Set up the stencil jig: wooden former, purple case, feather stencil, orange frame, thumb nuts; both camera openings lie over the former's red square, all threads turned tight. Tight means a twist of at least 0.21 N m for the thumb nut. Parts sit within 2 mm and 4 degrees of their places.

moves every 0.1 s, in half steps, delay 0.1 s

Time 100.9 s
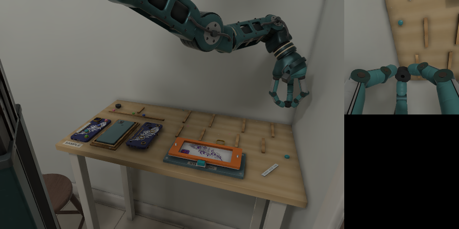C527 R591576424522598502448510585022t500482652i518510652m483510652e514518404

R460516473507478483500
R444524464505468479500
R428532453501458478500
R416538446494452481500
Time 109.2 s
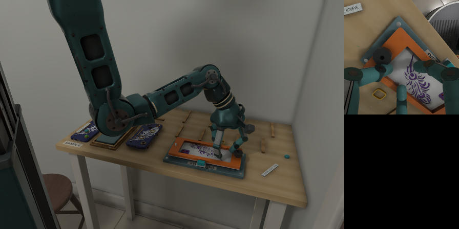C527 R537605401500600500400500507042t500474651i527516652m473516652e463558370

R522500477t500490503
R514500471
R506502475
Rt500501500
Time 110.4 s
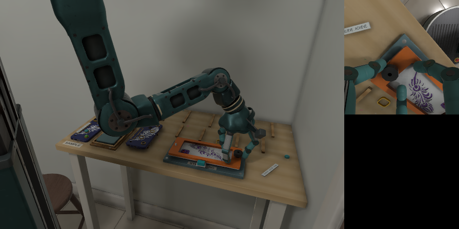C527 R542605395501600500400501507050t500462654i527516652m473516652e464558370

R472502494t500513497
R470500503t500514497
R472500514t500513496
R479500522t500507498
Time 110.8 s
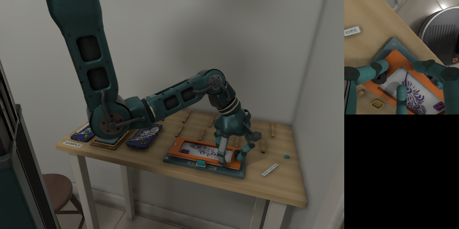C527 R538606392500600500400500508045t500469652i527516652m473516652e460559368

R488500523
R496500522t500495502
R503500520t500493502
R510500520t500492502
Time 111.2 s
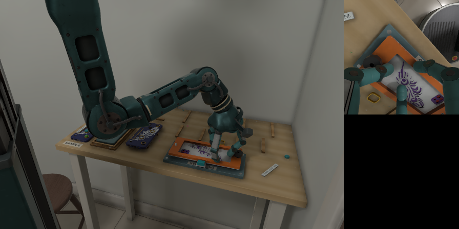C527 R534605396500600500400500508041t500476650i527516652m473516652e459559368

R515500516t500492502
R523500512t500491502
R526502504t500490503
R528502496t500489503
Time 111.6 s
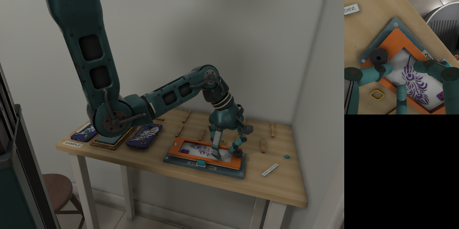C527 R536605400500600500400500507042t500474651i527516652m473516652e462558370

R526502484t500488503
R522500477t500490502
R515502469t500492502
R504502468
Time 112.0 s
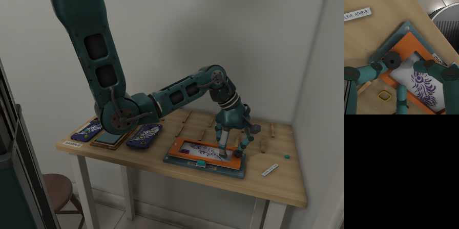C527 R541605400501600501400501507049t500464653i527516652m473516652e465558371

R494500471t500501500
R489500477t500504499
R485500484t500506498
R478500489t500508498
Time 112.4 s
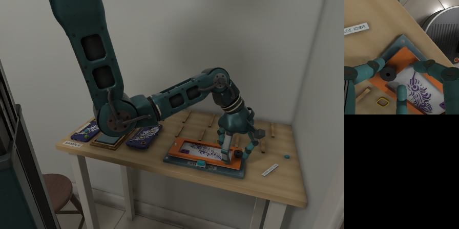C527 R541605394500600500400500507052t500460654i527516652m473516652e463558369

R475500494t500510498
R473500503t500512498
R475500511t500513497
R479500522t500513497
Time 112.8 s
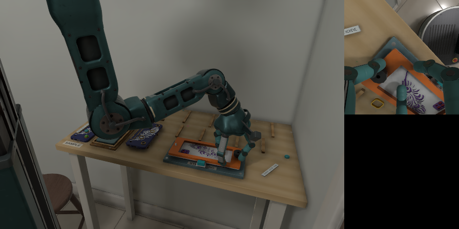C527 R538605392500600500400500508050t500462654i527516652m473516652e460559368

R488500526500498500500
R497498528
R504498525
R510500520t500497501
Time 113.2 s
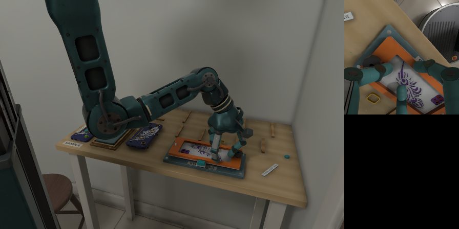C527 R534606396500600500400500508042t500475651i527516652m473516652e459559368

R515500516t500495501
R519500511t500493502
R524500505t500492502
R527500497t500490502
